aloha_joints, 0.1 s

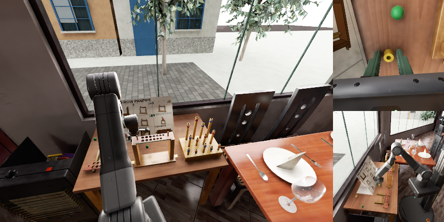R joints 13 58 85 0 37 -82, 548 -177 16, 0 0 -100, -94 35 0, 31. Torso joints 428. Base. Camera -92 -45 766, 70 -41 -59, -51 -86 0
[0.223, 1.013, 1.484, 0.002, 0.646, -1.434, 0.28, 0.428, 0.000, 0.000, 0.000]

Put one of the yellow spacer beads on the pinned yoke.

[0.222, 1.011, 1.491, -0.002, 0.634, -1.429, 0.10, 0.428, 0.000, 0.000, 0.000]
